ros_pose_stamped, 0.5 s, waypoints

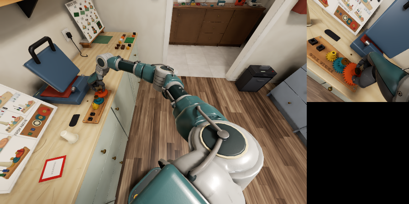R 696 -111 66, 1 0 -100, 62 79 0, 16, tips 15 25 124, 15 69 125, 6 43 70, -10 40 63, -22 41 56. Base. Camera 110 -53 573, 45 -40 -80, -66 -75 0
pose: {position: {x: 0.6963, y: -0.1114, z: 0.0664}, orientation: {x: 0.326, y: 0.945, z: 0.001, w: 0.003}}
gripper: {position: 0.0159}
thumb: {thumb_x: 0.0154, thumb_y: 0.0250, thumb_z: 0.1239}
index: {index_x: 0.0151, index_y: 0.0686, index_z: 0.1253}
middle: {middle_x: 0.0064, middle_y: 0.0432, middle_z: 0.0704}
ring: {ring_x: -0.0100, ring_y: 0.0405, ring_z: 0.0627}
little: {little_x: -0.0220, little_y: 0.0405, little_z: 0.0564}
base: {forward: 0.0000, left: 0.0000, turn_left: 0.000}

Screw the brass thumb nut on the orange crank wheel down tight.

pose: {position: {x: 0.6964, y: -0.1101, z: 0.0664}, orientation: {x: 0.129, y: 0.992, z: 0.001, w: 0.004}}
gripper: {position: 0.0107}
thumb: {thumb_x: 0.0145, thumb_y: 0.0264, thumb_z: 0.1239}
index: {index_x: 0.0152, index_y: 0.0617, index_z: 0.1254}
middle: {middle_x: 0.0064, middle_y: 0.0432, middle_z: 0.0744}
ring: {ring_x: -0.0100, ring_y: 0.0404, ring_z: 0.0657}
little: {little_x: -0.0210, little_y: 0.0385, little_z: 0.0594}
